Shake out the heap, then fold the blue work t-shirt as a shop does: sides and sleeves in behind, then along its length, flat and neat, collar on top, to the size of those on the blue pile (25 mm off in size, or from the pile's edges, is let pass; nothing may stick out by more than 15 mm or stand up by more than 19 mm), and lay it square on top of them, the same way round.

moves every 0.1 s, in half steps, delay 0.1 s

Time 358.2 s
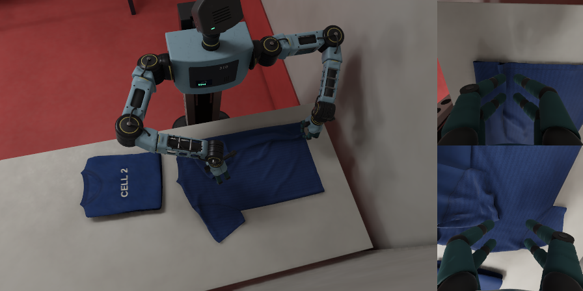C568 R517802343511599492552488415049t518467631i519533631m481532631r481468631e436732360 L623815401500600500524500403009t519512631i519486631m481486631r481512631e629738474

R498468496e502490500 L489534551t500494500i500505500m500505500r500494500
R498466496e502492500 L491534550i500505500m500505500e490502531
R498468496e498488502 L491534546i500505500m500505500
R500470496500502500500 L491532540t500495498i500506497m500506498r500493497
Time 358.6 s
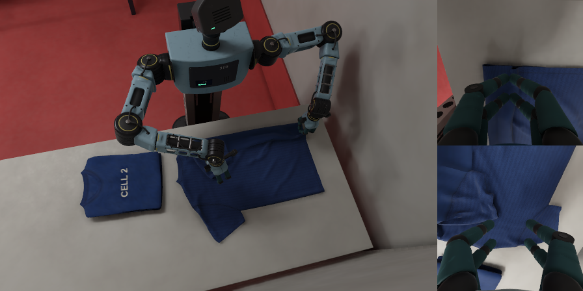C568 R517797342511599492552488415049t518467631i519533631m481532631r481468631e436730360 L622820409500600500524500403000t519505632i519491632m481492631r481506632e627737480

R500470496500512500500 L492530532i500508496m500507497r500491496
R500474496500522500500 L492528524t500496498i500505498m500504498r500494498
R498476496500532500500 L495526516m500504498r500494497
R498478496500536500500 L497522510i500506498m500505498
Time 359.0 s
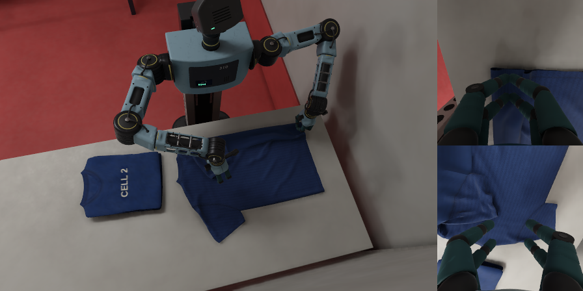C568 R517792342510599492548488413049t518467631i519533631m481532631r481468631e437728360 L621826414500600500524500403000t519505631i519492631m481493631r481505632e626738483

R498478498500538500500 L497522508i500506498m500505498
R500478498500536500500 L498520506
R500484500500526500500 L498514504t500497498i500505497
hold
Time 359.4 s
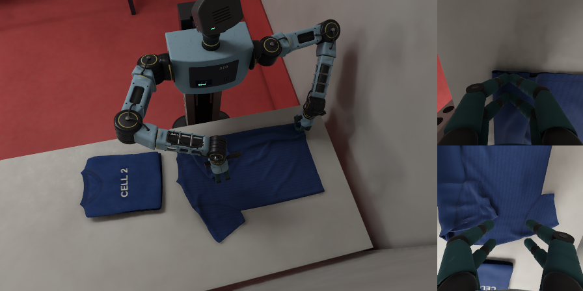C568 R517789341508599490529488405049t518467631i519533631m481532631r481468631e437726360 L621830415500600501524500403000t519505631i519492632m481493631r481505631e626738482

hold
Lt500492497i500511495m500511495r500489495
Lt500483491i500524486m500524485r500476485
Lt500476485i500535476m500534475r500465474
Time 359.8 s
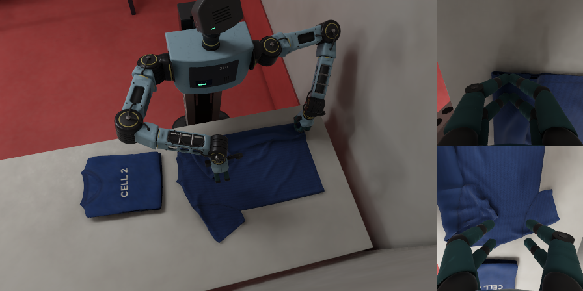C568 R517788341508599490523488403049t518467631i519533631m481532631r481468631e438725360 L621831415500600500524500403000t519504631i519492631m481493631r481505631e626738482

R496500504t500506500i500494500m500494500r500506500 L498498500t500476485i500535475m500534475r500465474
R493510522t500512500i500488500m500488500r500512500 L499500492
R487522541t500512500i500488500m500488500 L501500484r500466474
R484530557r500508500 L504500476
R482534565t500506499i500489497m500489497r500510498e480502503 L504498474t500479485i500534475m500533475r500467474
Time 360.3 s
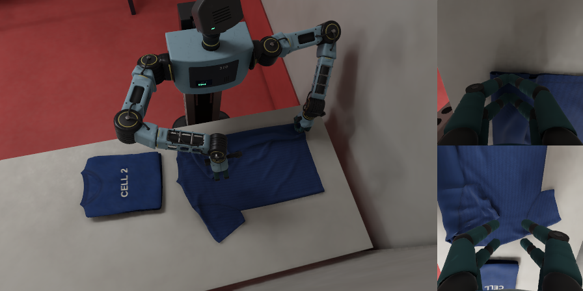C568 R517789343508599490523488403030t518477631i519524631m481523631r481476631e437726360 L621831414500600501524500403000t519503630i519493631m481494631r481504631e627738481

R482536567t500503500i500496500m500496500r500503500 L504498472t500484489i500527482m500526482r500474481
R480538569t500507498i500489496m500489496r500510497 L506498472t500491494i500518490m500517490r500483489
R480540569t500514495i500479491m500479491r500521492 L506500472t500495498i500509496m500508496r500491495
R477542571502502504500t500502499i500497499m500497499r500503499 L506500470t500487493i500520488m500520488r500480487
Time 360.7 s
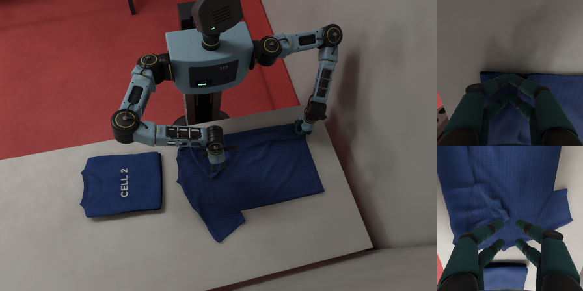C568 R514795353508599489523488404016t518484630i519515630m481515630r481484630e434727361 L622831410500600501524501403000t519503630i519493630m481494630r481504631e628739477

R477544571t500495502i500508503m500508503r500493503 L504498470t500478487i500532478m500531478r500468477
R477546571502500506500i500512505 L504498470t500477485i500534475m500533475r500466474
R477546571502500506500 L504498470m500533476
R475546571502500506500e516514497 L506498472t500477486
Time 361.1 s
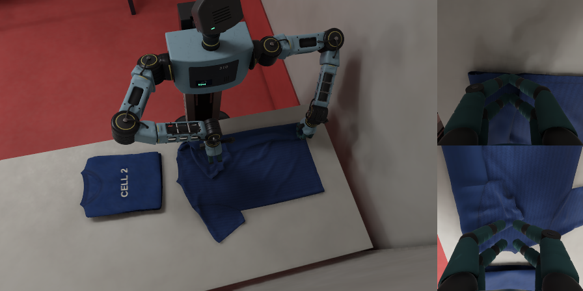C568 R511802364506599489523488403013t518485630i519514630m481514630r481486630e434729360 L623831405500600501524501403000t519503630i519494630m481494630r481503630e630740472

R476548567m500502501 L506498472r500466475
R478546563 L506496474
R478546561 L504496474m500534476
R478546559 L504496474
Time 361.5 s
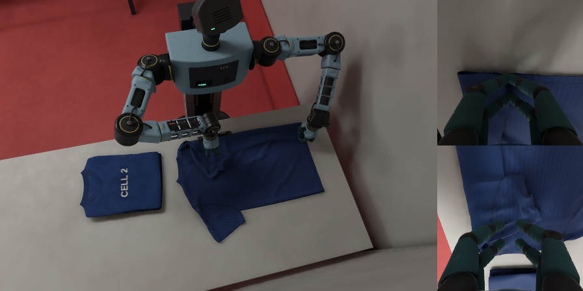C568 R508809374503599490523489403017t518484630i519517631m481517631r481483631e436732360 L625831401500600501524501403000t519503630i519493630m481494630r481503630e630741468

R478546555 L504494474r500466474
R481544549 L504488472
R481540541 L506480468
R482538533 L504474464
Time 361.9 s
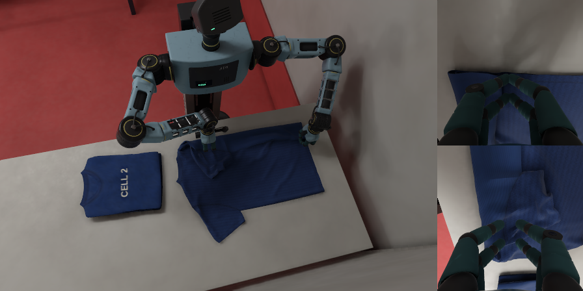C568 R505817383503599490523490403017t518484631i519517631m481517631r481483631e437736359 L625830396500600501524501403000t519503630i519493630m481494630r481503631e631741465

R482536525 L505466460
R483534519e508512501 L505460456t500479485m500533475r500467474
R483530515e502510500 L505456452t500484490i500527483m500526483r500474482
R483528511e502512502 L507454452t500490494i500518490m500517490r500483489
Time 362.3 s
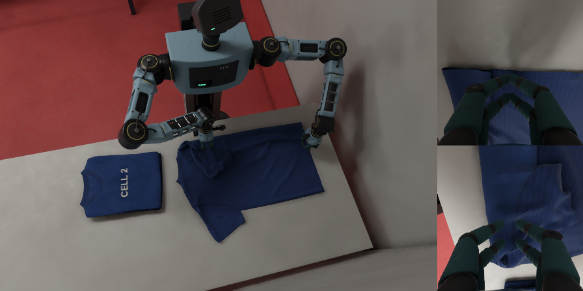C568 R502823387503599490523490403017t518484631i519517631m481517631r481483631e438740359 L627826390500600500524500403000t519503630i519493630m481494630r481503631e632741460

R484524507 L507452448t500497498i500508496m500508496r500493495
R484520505 L505448446t500501500i500502499m500501499r500499499
R482518503 L508448444i500501499r500499499
R482516501 L506446440m500501498r500498498
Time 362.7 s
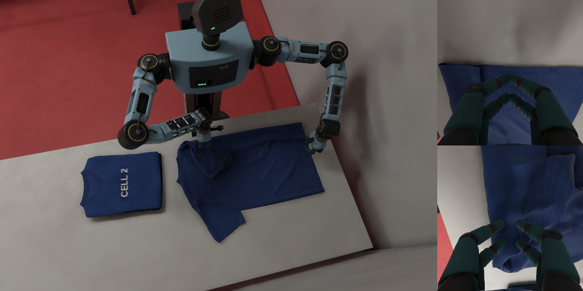C568 R500827388503599490523490403017t518484631i519517631m481517631r481483631e438741359 L628818382500600501524501403000t519505630i519493630m481493631r481505630e632740455

R482514501 L508446440
R484514501 L506448442
R488510501 L505462458
hold
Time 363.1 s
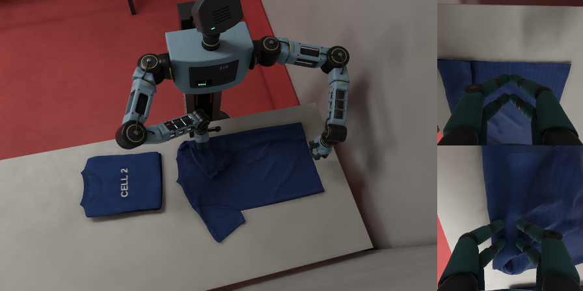C568 R498829388503599490523490403017t518484631i519517631m481517631r481483631e435742360 L630810372500600501524501403000t519506630i519492630m481492630r481505630e631740447

L499490492
Lm500503499
Li500503498r500497499
hold
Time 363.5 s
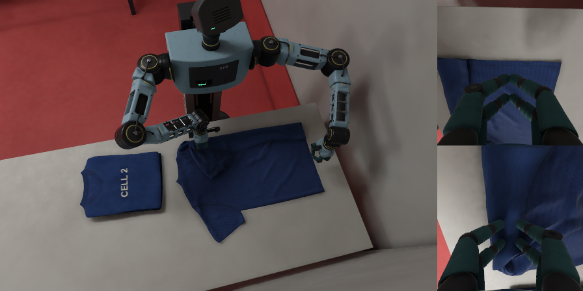C568 R497830388503599490523490403017t518484631i519517631m481517631r481483631e435743360 L630808369500600501524500403000t519506630i519492630m481492629r481505630e631739445

hold
Li500503499
R496500500 Lt500498499
R488500499
R480500499
R474500498
R472502498
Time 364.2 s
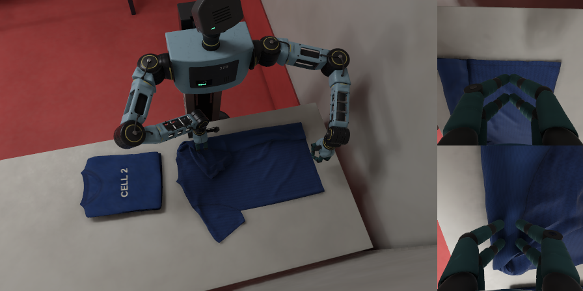C568 R496830388503599490523490403017t518484631i519517631m481517631r481483631e434743360 L630808369500600500524500403000t519505630i519492630m481492630r481505630e631739445

R470502496 Li500504499
R470502496
R470502496
R470502496
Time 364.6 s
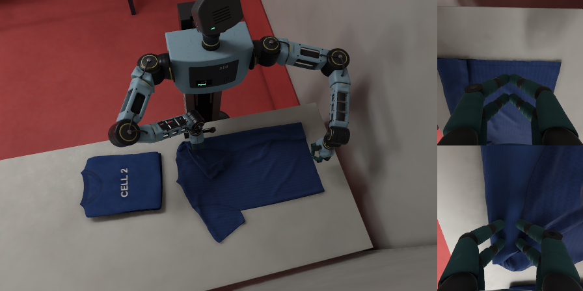C568 R492830387503599490523490403017t518484631i519517631m481517631r481483631e429742361 L630808369500600500524500403000t519505630i519492630m481492630r481505630e631739445

R468500498
R468500498 Lm500504499
R466500496e457506519
R466500496e455508521 Lr500496499
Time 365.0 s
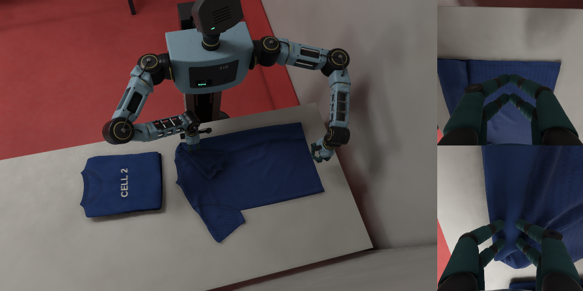C568 R487831387503599490523490403017t518484631i519517631m481517631r481483631e424741363 L630808369500600500524500403000t519505630i519492630m481492630r481505630e631739445

R466500496e452514525
R466500496r500499501e452510525 Lm500503499r500496499e498494496
R466500496e456510527
R468500496e456508527
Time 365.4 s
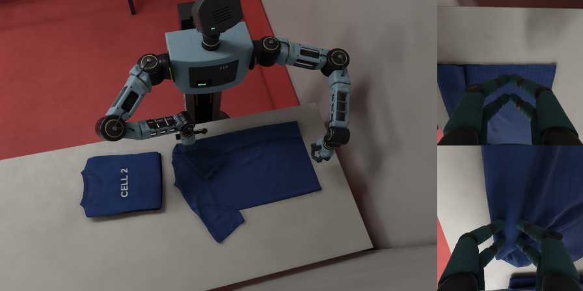C568 R482831386503599490523490403017t518484631i519517631m481517631r481483631e416743367 L630808369500600501524500403000t519505630i519492630m481492630r481505630e631739445

R476500498e471506520
Re483502511
hold
hold
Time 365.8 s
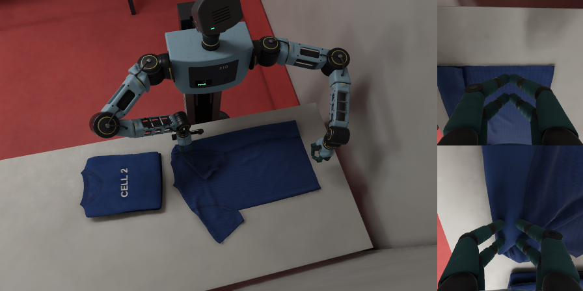C568 R478831385503599490523490403017t518484631i519517631m481517631r481482632e410744370 L630808369500600500524500403000t519505630i519492630m481492630r481505630e631739445

R498500500r500500499
hold
R496500500
R488500499r500501500e489506511
R480500499e477508521
R474502496e466510528
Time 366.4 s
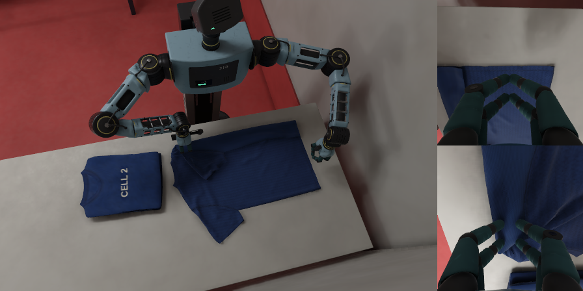C568 R478831385503599490523490403017t518484631i519517631m481517631r481483631e409744371 L630808369500600500524500403000t519505630i519492630m481492630r481505630e631739444

R472502494e466508530
R478502497e477506523
R486502499500500502500
hold
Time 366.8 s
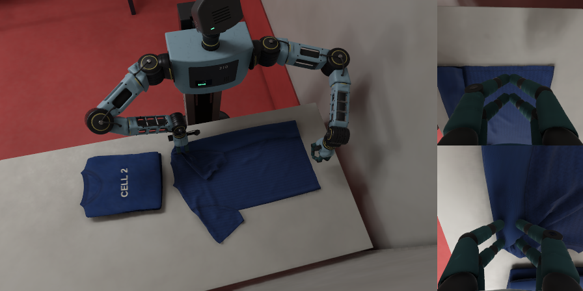C568 R474831384503599490523490403017t518484631i519517631m481517631r481483631e404745375 L630808369500600500524500403000t519505630i519492630m481492630r481505630e631739445

R496500500
hold
Rr500499500
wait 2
R498488500513500491500e472498526
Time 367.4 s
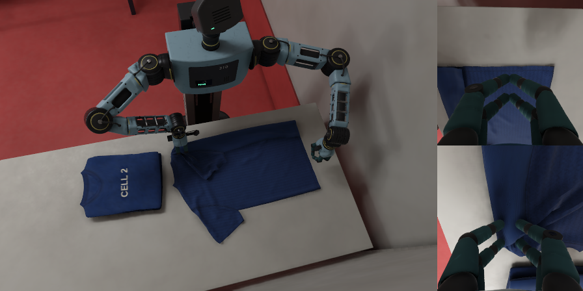C568 R473831384502600490523490403017t518484631i519517631m481517631r481483631e404745375 L630808369500600500524500403000t519505630i519492630m481492630r481505630e631739444

R498478498523500483500e449494547
R500468496532500476500
R505464492534500474500
R513458487525500480500
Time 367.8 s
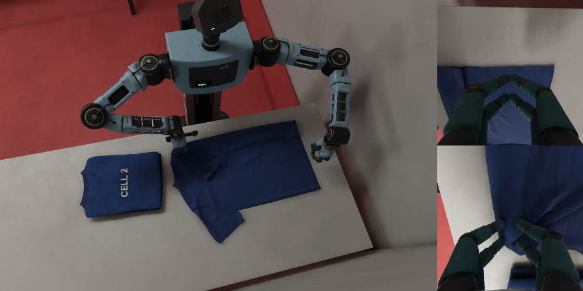C568 R473828384508600500523498403017t518483631i519517631m481517631r481482631e398744381 L630808369500600500524500403000t519505630i519492630m481492630r481505630e631739445

R521456481517500487500
R532454476
R538452472
R544450471500500498500
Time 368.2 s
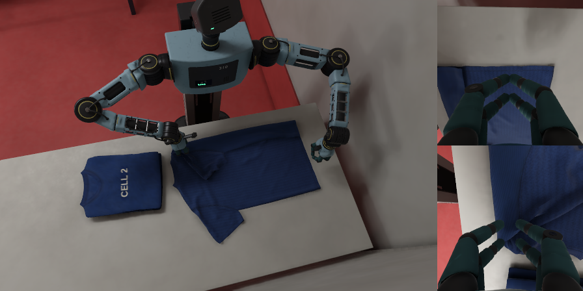C568 R476822381517598511523507403017t518483631i519517631m481517631r481482631e396742383 L630808369500600500524500403000t519505630i519492630m481492630r481505630e631739444

R550448469496500498500
R556448468492500497500
R560448466490500497500
R560448464490500497500e547472459
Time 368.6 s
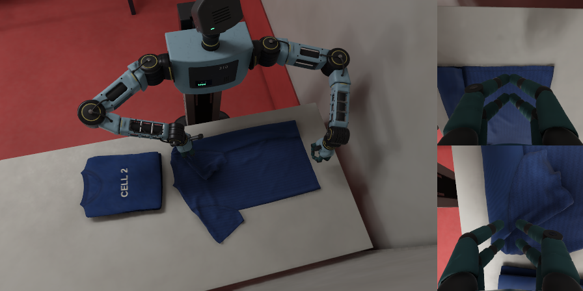C568 R484814376518598510523506403017t518483631i519517631m481517631r481482631e401739377 L630808369500600500524500403000t519505630i519492630m481492630r481505630e631739445

R558448466490500497500
R542462477492500497500
hold
R508490497
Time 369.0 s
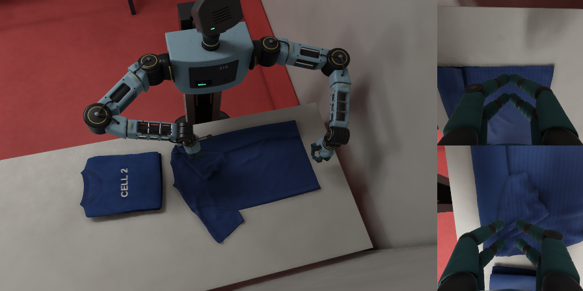C568 R493806371518598506524501403017t518483631i519517631m481517631r481482631e408735371 L630808369500600500524500403000t519505630i519492630m481492630r481505630e631739445

hold
hold
Lr500497499
R504498498t500493500i500507500m500506500r500494500
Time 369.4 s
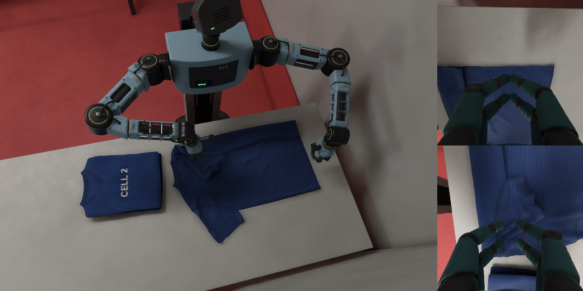C568 R495805370519598505523500403017t518483631i519517631m481517631r481482631e409734371 L630808369500600500524500403000t519505630i519492630m481492630r481505630e631739445

R527482478t500481500i500519500m500518500r500482500
R555462455t500475500i500525500m500525500r500476500
R578446437
R589440430
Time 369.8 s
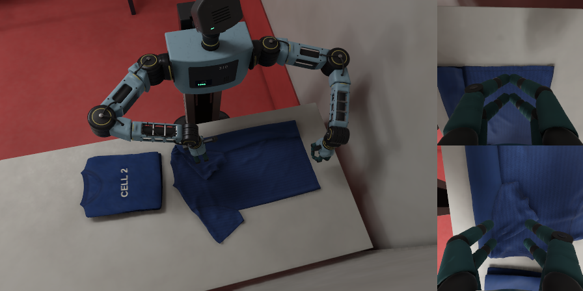C568 R499802366519598505524500403057t518463631i519535631m481535632r481465631e413734369 L630808369500600500524500403000t519505630i519492630m481492630r481505630e631739445

R593436430e593470464
R588438434
R565452452
Rr500499500
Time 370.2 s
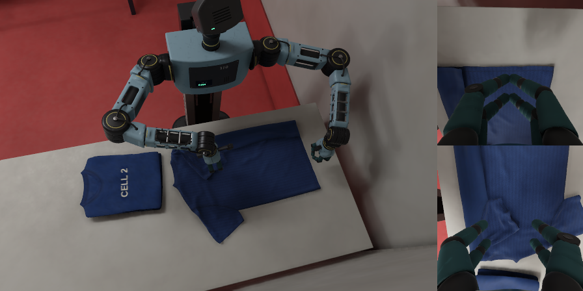C568 R514792354518598505524501403069t518457631i519542631m481543631r481458631e427729362 L630808369500600500524500403000t519505630i519492630m481492630r481505630e631739445

hold
hold
hold
hold
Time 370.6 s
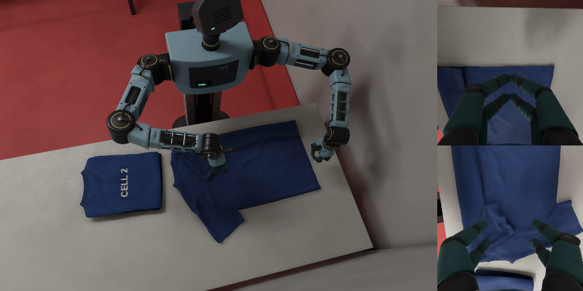C568 R517790352519598505523500403069t518457631i519543631m481543631r481457631e431728361 L630808369500600500524500403000t519505630i519492630m481492630r481505630e631739445

B501500500
B508502500
B520504500
B532507500
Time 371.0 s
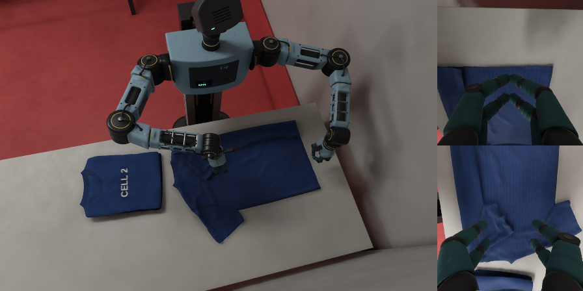C568 R518790351519598504523500403069t518457631i519543631m481543631r481457631e432728360 L631807368500600500524500403000t519505630i519492630m481492630r481505630e632739443

B539509500
B540509500
B535507500
B524505500
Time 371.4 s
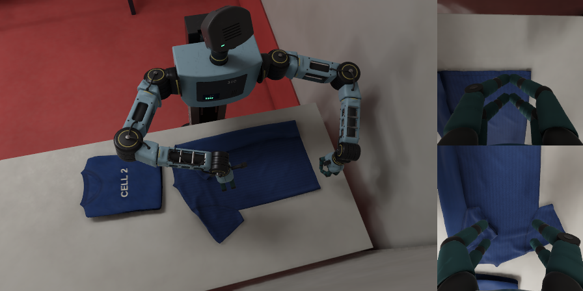C568 R526791334519598505523501403069t518457631i519543631m481543631r481457631e439728346 L639809351500600501524501403000t519505630i519492630m481492630r481505630e638739429

B511502500
hold
hold
Li500503499
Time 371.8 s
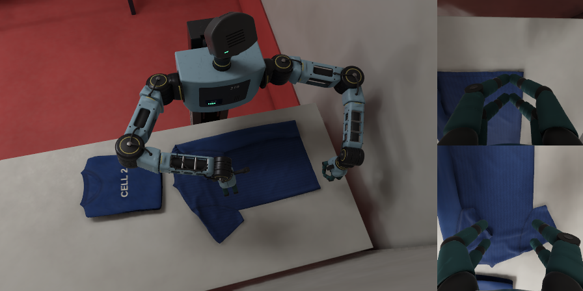C568 R527790331519598504524500403069t518457631i519543631m481543631r481457631e441728340 L640807349500600500524500403000t519505630i519492630m481492630r481505630e641739424

hold
hold
hold
Lm500504499
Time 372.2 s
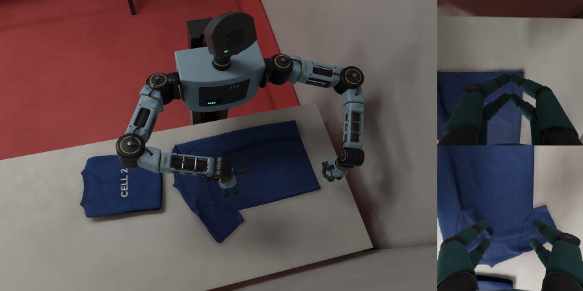C568 R527790331519598505523500403069t518457631i519543631m481543631r481457631e441728340 L640808348500600501524501403000t519505630i519492631m481492630r481505630e641739423

hold
hold
hold
R497498484496488504500 L492492497m500503499
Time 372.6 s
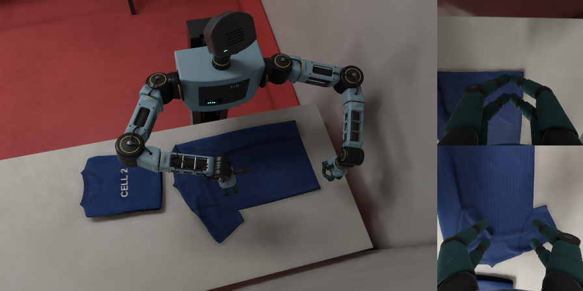C568 R527790331519598505523500403069t518457631i519543631m481543631r481457631e441728340 L640808348500600500524500403000t519505630i519492631m481492630r481505631e641739424

R498494468492474507500 L488484495t500505501i500497500m500497500r500503500
R497492454487464511500 L482476493t500517502i500486501m500486501r500516501
R497490448487460513500 L483474491t500521501i500478501m500479501r500524501
R497490448485458513500 L483474491t500519500
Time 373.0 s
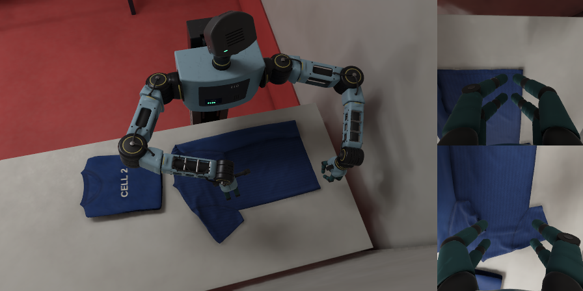C568 R527790326515599503536497407069t518457631i519543631m481543631r481457631e443728340 L638806347500600500524500403014t519516632i519485631m481485631r481513631e641738423

R497490448485458513500 L483474491
R497492448485458513500 L481474491t500504499i500496499r500505499
R497492450485460513500 L480476493r500501499
R496494464489470509500 L484482495t500499500
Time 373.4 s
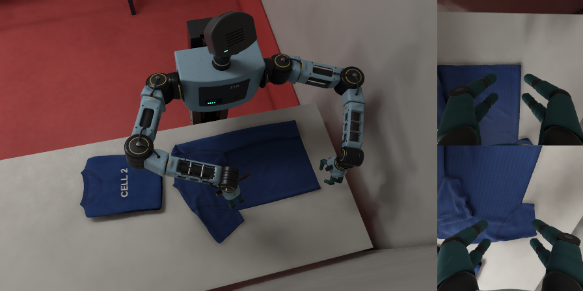C568 R527788317507600498557494418069t518457631i519543631m481543631r481457631e448727339 L636802345500600500524500403043t519530631i519471631m481471632r481529631e641738422

R497496480 Li500501500m500500499
hold
Lt500499500m500501500r500499500
Lm500501500
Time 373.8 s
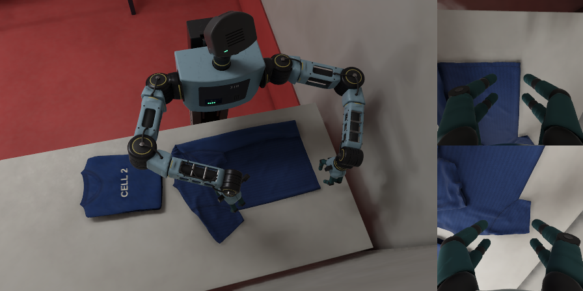C568 R527788313504600495565493424069t518457631i519543631m481543631r481457631e451727339 L635800345500600500524500403041t519529631i519471631m481471631r481529631e641737421

hold
L498500502
R498508502e502504500 L498508502e498508496
R498524502e502520500 L498524502e498522496
R498544502e502538500 L498544502e498538496
R498558502e502554500 L498558502e498552496
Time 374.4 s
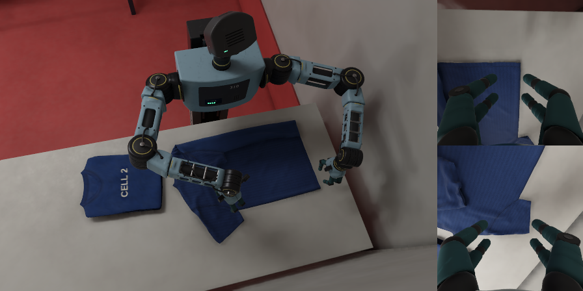C568 R527789313504600495565493424069t518457631i519543631m481543631r481457631e451727339 L635802345500600500524500403040t519528631i519472631m481472631r481528631e641738421

R498564502e502562500 L498564500e498560496
R496562502e502562500 L498560500e500562496
R496560502e502562500 L498556502e500562498
R496548502e502558500 L498546502e500560498
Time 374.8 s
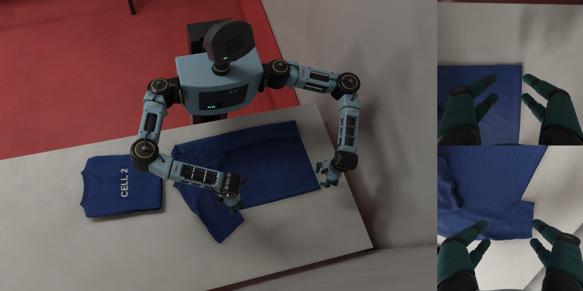C568 R527799313504600495565493424069t518457631i519543631m481543631r481457631e451736339 L635811345500600501524501403040t519528631i519472631m481472631r481528631e641747421

R498532502 L498530502e500542498
hold
hold
hold
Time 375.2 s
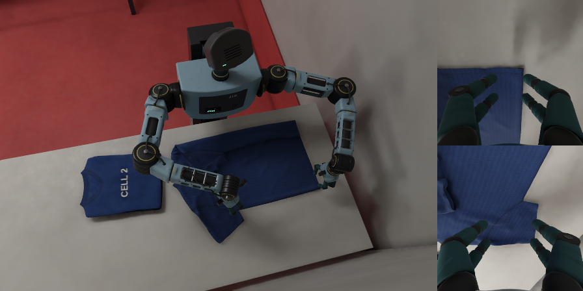C568 R527805313504600495565493424069t518457631i519543631m481543631r481457631e451743339 L635817345500600500524500403040t519528631i519472631m481472631r481528631e641754421

hold
R496516474502500502500t500510500i500490500m500491500r500510500 L496504498502500500500i500501500m500501500
R493530447506500504500t500513500i500488500m500488500r500512500 L495510492504500500500t500493499i500511498m500511498r500489498
R493542425508500506500t500513500i500488500m500488500r500512500 L493514488t500496500i500505500m500505500r500496500
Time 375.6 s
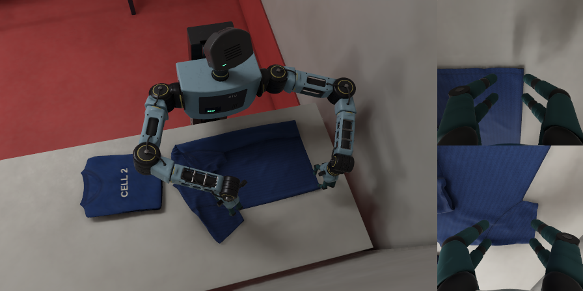C568 R527806312504600496565494424060t518462631i519538631m481539631r481461631e451744339 L635818345500600501524501403039t519528631i519472631m481472631r481528631e641754421

R491546417508500506500t500511500i500488500m500488500r500512500 L493516484506500500500t500493499i500511498m500511498r500489498
R491548417507500508500t500503500i500495499m500495499r500505499 L493516484506500502500t500484495i500523492m500523492r500478492
R491548421508500506500t500511498i500483496m500483496r500517496 L493518486t500500501i500498501m500498501r500502501
R491550425t500502500i500496499m500495499r500505499 L493520486
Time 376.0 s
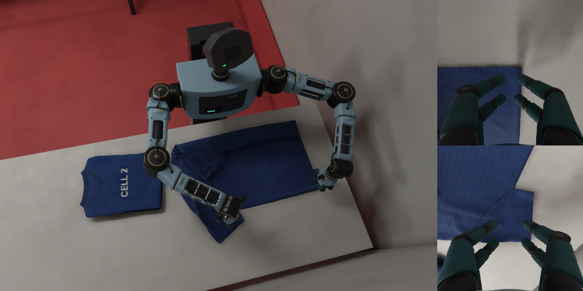C568 R526813299500600501565501424037t518474631i519527631m481527631r481473631e459749338 L634821342499600504524504403009t519515628i519489627m481489627r481511627e640755416

R490550433502500502500t500511497i500483495m500483495r500517495 L493522486502500500500t500509503
R490550443t500498501i500504502m500503502r500496502 L493522488
R491550453i500505502 L493522490
R494544464 L495522492
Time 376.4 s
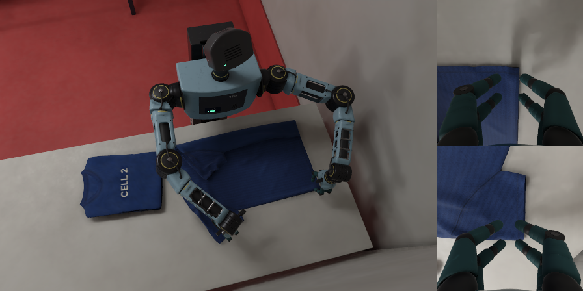C568 R525821288498600504565504424022t518480630i519518629m481518629r481483629e469755338 L633824340499600506524506403029t519523631i519478631m481478631r481523631e639756413

R496540476r500496501 L494520494m500499500
R497534484 L496520496
R497530492 L496518498
hold
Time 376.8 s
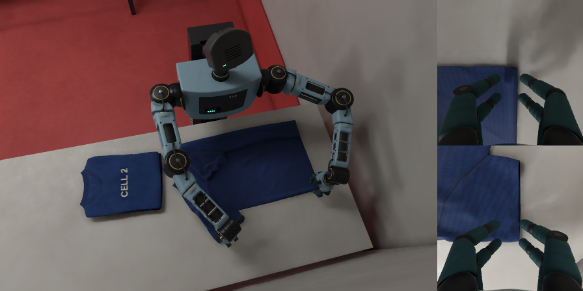C568 R525828284498600503565504424030t518477631i519523631m481523631r481477631e475760340 L633828338499600506524506403030t519524631i519477631m481477631r481523631e638757411

R496510500
hold
L498500502
hold
hold
